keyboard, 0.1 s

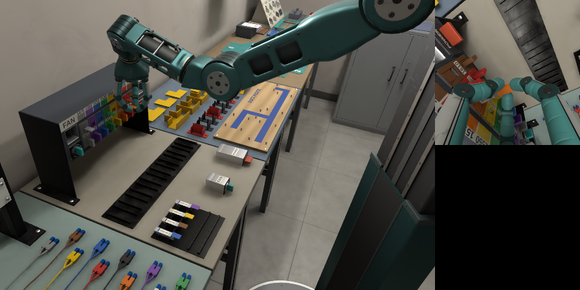R -209 480 851, 0 100 0, 12 0 -99, 12, tips 0 -14 153, 11 7 152, -14 8 152. Base. Camera 684, 4 58 82, 100 -7 0

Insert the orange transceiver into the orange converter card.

> a1 w1 x12
